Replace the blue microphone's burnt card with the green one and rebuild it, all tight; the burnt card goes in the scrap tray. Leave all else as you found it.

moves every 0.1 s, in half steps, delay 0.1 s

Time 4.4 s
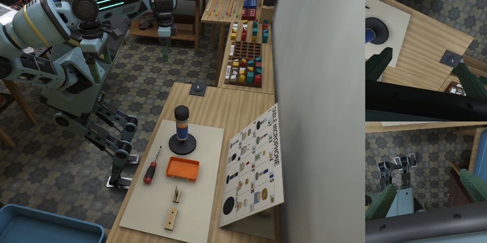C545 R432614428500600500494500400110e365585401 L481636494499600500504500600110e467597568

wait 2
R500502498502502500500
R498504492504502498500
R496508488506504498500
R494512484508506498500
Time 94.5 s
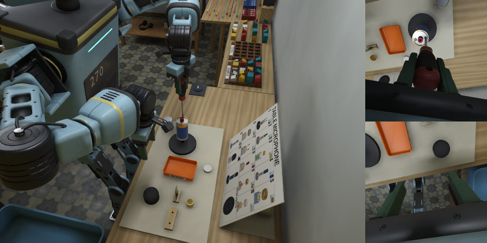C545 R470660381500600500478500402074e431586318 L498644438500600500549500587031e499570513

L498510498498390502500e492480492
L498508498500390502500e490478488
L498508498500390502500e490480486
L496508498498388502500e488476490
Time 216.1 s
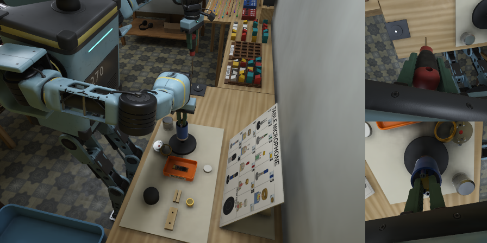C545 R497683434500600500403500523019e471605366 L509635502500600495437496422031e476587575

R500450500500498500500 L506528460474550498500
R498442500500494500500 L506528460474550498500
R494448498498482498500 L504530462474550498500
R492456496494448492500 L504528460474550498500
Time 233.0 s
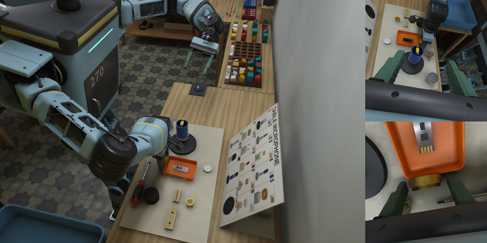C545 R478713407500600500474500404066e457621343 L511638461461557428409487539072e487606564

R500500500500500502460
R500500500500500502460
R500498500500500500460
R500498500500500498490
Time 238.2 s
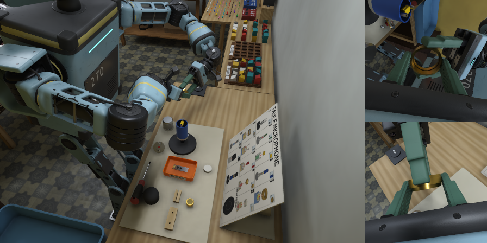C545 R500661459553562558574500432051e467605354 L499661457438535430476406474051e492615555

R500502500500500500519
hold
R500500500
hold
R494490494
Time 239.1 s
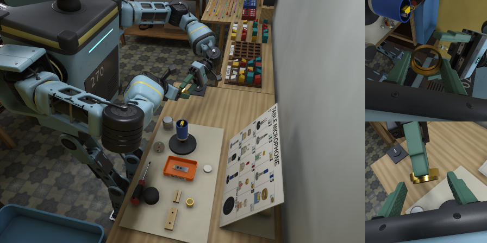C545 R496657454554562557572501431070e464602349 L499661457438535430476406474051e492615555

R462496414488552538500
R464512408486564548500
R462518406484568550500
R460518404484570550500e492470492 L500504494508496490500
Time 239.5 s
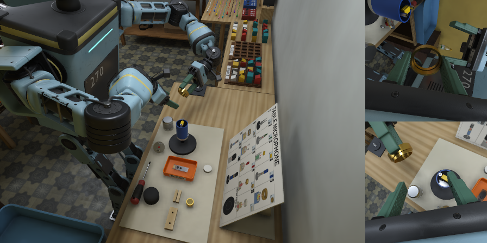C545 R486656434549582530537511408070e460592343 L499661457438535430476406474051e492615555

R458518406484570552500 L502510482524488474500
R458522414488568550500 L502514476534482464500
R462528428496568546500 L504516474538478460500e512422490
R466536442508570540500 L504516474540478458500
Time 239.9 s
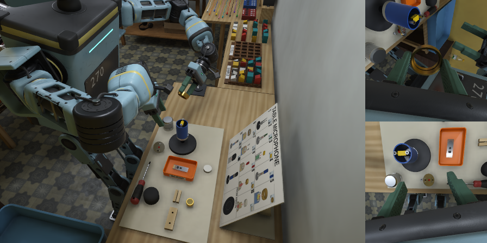C545 R478660416527596504490507401070e457589340 L499663454450555433464417458051e492608556

R470538452518572534500 L504512474540480458500
R472540462524570530500 L504512476536480460500
R478540470524566526500e446538450 L504510480534482464500
R480540474522562522500e446532456 L502508486532482466500
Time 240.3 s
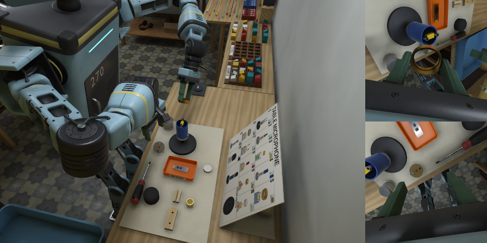C545 R471669405499599511434508425070e446600327 L500667448485586451451450429051e498579540

R482538476522558522500e444532458 L504508488530482468500e498414394
R482538476522558522500 L504508488530482468500e504466414
R484536478520556520500 L506506484530482470500e510502428
R486534480520554518500 L506506480530480472500e512518424
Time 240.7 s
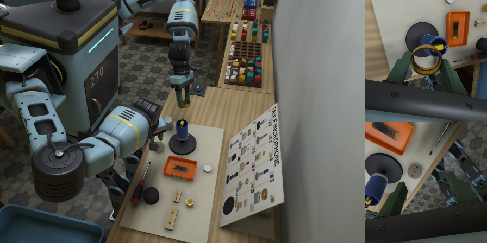C545 R467677400492595530407503463070e433607318 L500669446513595473452482414051e498569520

R492524482516542514500 L500510474528478488500
R494514490508520508500 L486522464522476516500
L480522458516474532500
L480522462512476534500
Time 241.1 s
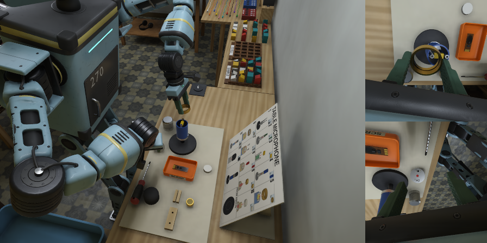C545 R466681397492591540401497487070e427609315 L500672440518598492464499407051e500572507

L486516472508484526500
L492508486502492514500
L498500496500498504500
hold
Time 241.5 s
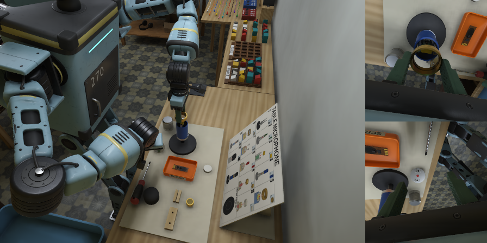C545 R466681397492591540401497487070e427609315 L497675434500600500477500403051e501580500

hold
hold
L504508500
L506516500500498500500
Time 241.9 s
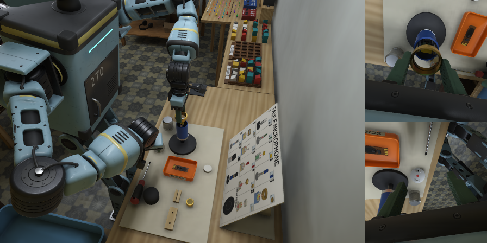C545 R466681397492591540401497487070e427609315 L497676434500600500477500403051e501580500

L504518500
L502514500
hold
hold
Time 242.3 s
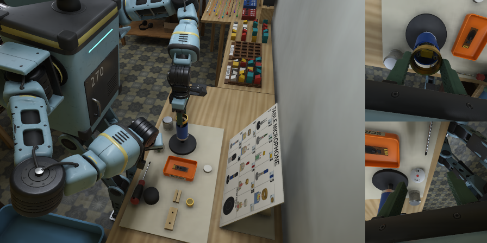C545 R466681397492591540401497487070e427609315 L498679434500600500478500403051e501582499

hold
L500502496506500498500
L498506494514500496500
L498508494514502496500
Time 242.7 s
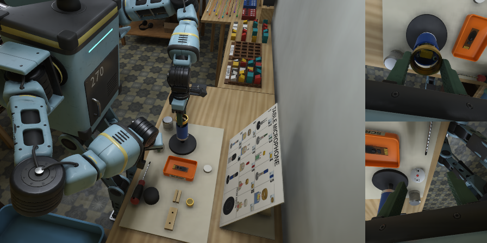C545 R466681397492591540401497487070e427609315 L498679434501600503478503403051e501582498

L500508496512500498500
L500506504
L500502508
L502502506494500500500
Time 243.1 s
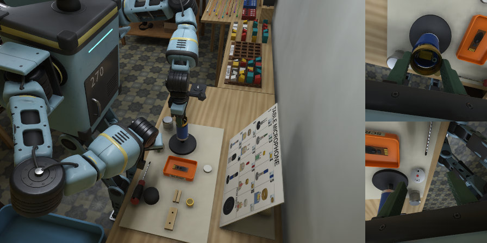C545 R466681397492591540401497487070e427609315 L497680433502599510478511403051e500583492

L502504502488500502500
L500504500486500504500
L500502500488502502500
hold
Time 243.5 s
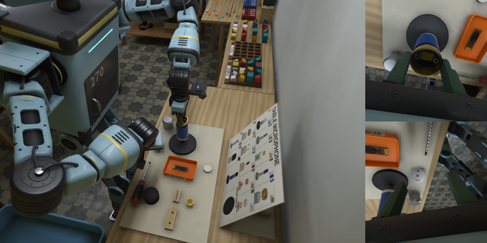C545 R466681397492591540401497487070e427609315 L498681434501600502477502403051e501584497

L500500500498500500500
hold
hold
L500504500
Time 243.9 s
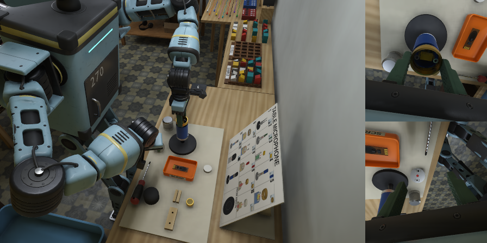C545 R466681397492591540401497487070e427609315 L498681434501600500477500403051e502584499

L498508500500500502500
L498510500
L500508500
L502504498
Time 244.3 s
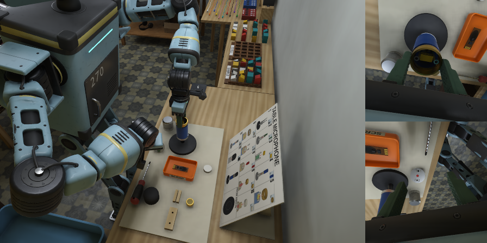C545 R466681397492591540401497487070e427609315 L497683434500600500477500403051e502585498

L502504498
hold
L500504500
hold
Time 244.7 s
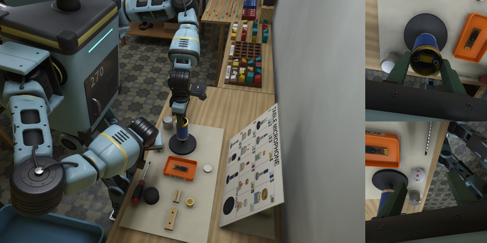C545 R466681397492591540401497487070e427609315 L497683434500600500477500403051e502585498

L498504500
L500504502
hold
L502502500500496500500
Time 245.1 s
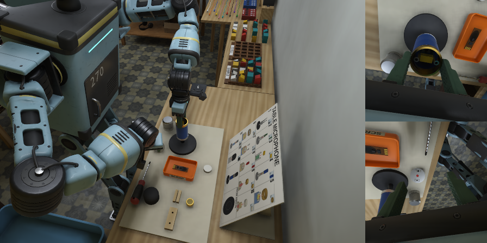C545 R466682397492591540401497487070e427609315 L497683434500600500477500403051e502586498

hold
L500502500500502500500
L498502500500506500500
hold
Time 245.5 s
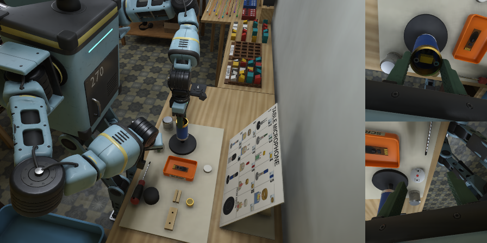C545 R466681397492591540401497486070e427609315 L498683434500600500476500403051e502586498

L498502500500498500500
hold
L500502500
hold
hold
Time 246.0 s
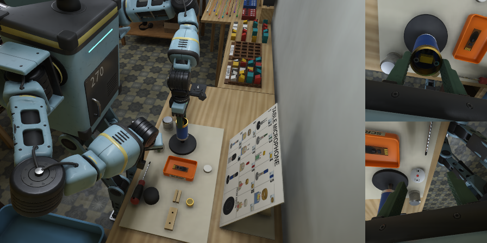C545 R466681397492591540401497487070e427609315 L497684434501600500477500403051e502586498

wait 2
L502500498
hold
L502500500
hold
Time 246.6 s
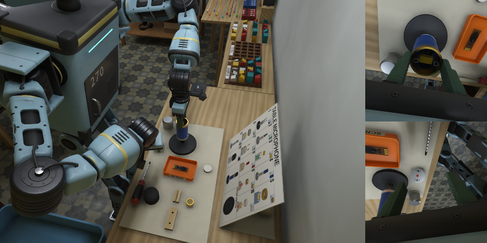C545 R466681397492591540401497487070e427609315 L498684434500600500477500403051e502586498

L500502500500500496500
L498502500498500492500
hold
hold
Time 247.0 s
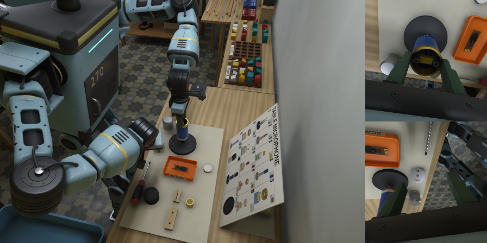C545 R466681397492591540401497487070e427609315 L497684434504600499477500403051e502585498

L502502500500500500500
hold
hold
L500502500500500498500
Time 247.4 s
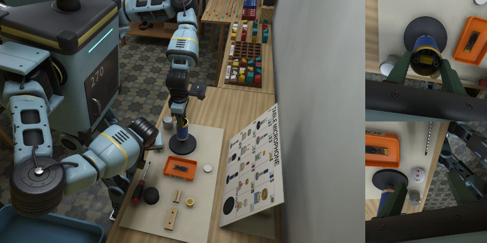C545 R466681397492591540401497487070e427609315 L498684434504600499477500403051e502585498

L500504500
L498506498498500498500
L498506498498500498500
L500506500
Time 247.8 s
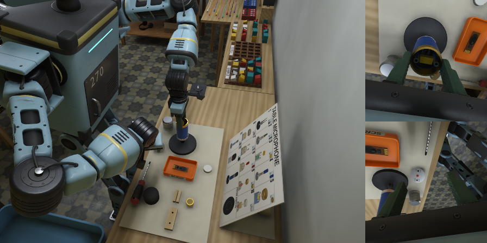C545 R466681397492591540401497487070e427609315 L498684434506600499477500403051e501584497

hold
hold
L500504500498500500516
L500502500
hold
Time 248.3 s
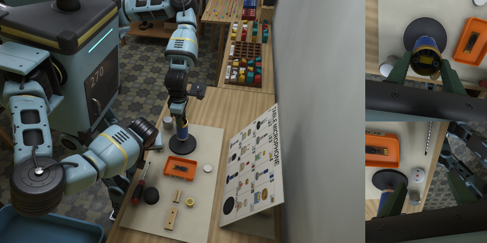C545 R466682397492591540401497487070e427609315 L498684434506600499477500403051e501584497

L500500500500500500500
hold
L500496500
L500476500e496480502
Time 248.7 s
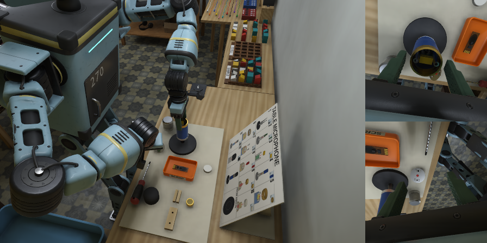C545 R466681397492591540401497487070e427609315 L498684434506600499477500403066e501584497

L502456502498502500500e494464512
L512446510492506496500e498462540
L524446524482510494500e500466572
L542454540468518490500
